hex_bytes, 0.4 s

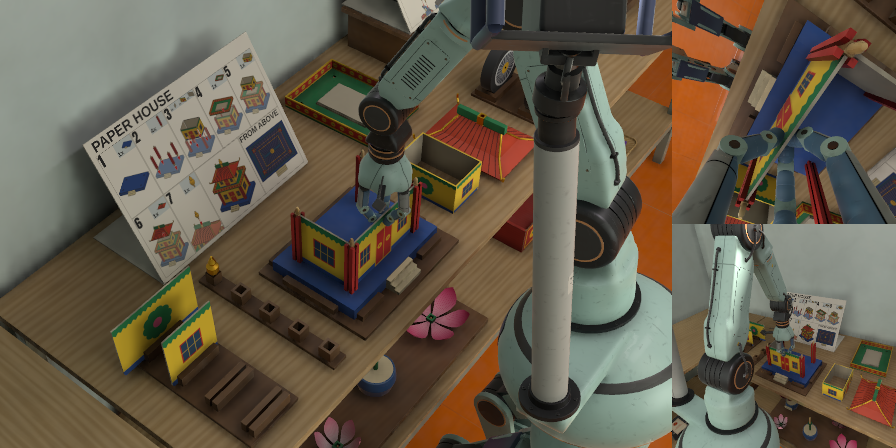R 85 1250 1207, 1 100 -1, -78 2 63, 0, tips 0 -8 146, 5 5 145, -5 5 145. Base. Camera 1394, 0 72 69, 100 0 0

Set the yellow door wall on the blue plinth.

800800800800800800F018006AA8AC9478D88ED6B28D98F4800800800
